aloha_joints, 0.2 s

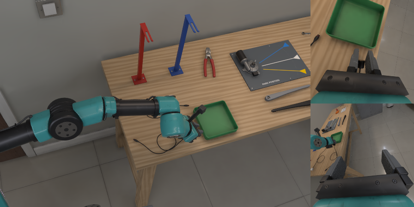R joints 2 6 141 27 -44 153, 486 -373 212, 90 -23 -37, -29 -95 -14, 94. L joints -21 79 32 144 -36 25, 884 -172 57, 67 -15 -73, -20 -98 1, 21. Camera 292 -488 1267, 38 36 -85, 78 -62 8
[-0.367, 1.387, 0.550, 2.513, -0.626, 0.439, 0.22, 0.028, 0.102, 2.461, 0.469, -0.766, 2.676, 1.00]

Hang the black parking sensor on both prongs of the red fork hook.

[-0.355, 1.247, 0.761, 2.547, -0.470, 0.388, 0.00, 0.028, 0.102, 2.460, 0.470, -0.766, 2.675, 1.00]
